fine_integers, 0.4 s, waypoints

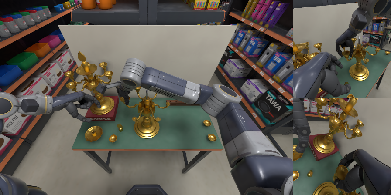R 492 107 253, -3 -1 -100, 87 50 -4, 32, tips 15 21 125, 23 67 126, 6 68 125, -10 41 65, -22 39 59. L 386 212 292, -6 -52 -85, -90 40 -18, 32, tips 15 -14 124, 15 -79 125, 6 -43 74, -10 -40 66, -21 -39 59. Base. Head 0 47. Camera 113 2 672, 68 0 -73, 0 -100 0
49226,10729,25310,-15654,-26998,456,3157,1482,2065,12485,2348,6666,12596,612,6779,12544,-986,4056,6520,-2167,3924,5893,38636,21216,29157,14291,-23267,6093,3182,1463,-1438,12436,1485,-7894,12542,600,-4346,7429,-967,-4026,6585,-2139,-3903,5940,0,0,0,-12,8187

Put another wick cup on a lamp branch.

49228,10734,25327,-15650,-27000,462,3811,1482,1670,12485,2348,7080,12596,612,7188,12552,-989,4055,6523,-2145,3926,5905,38630,21218,29157,14292,-23271,6089,3202,1470,-1445,12437,1486,-7872,12540,598,-4346,7439,-971,-4022,6587,-2126,-3906,5884,-1,1,0,-15,8189
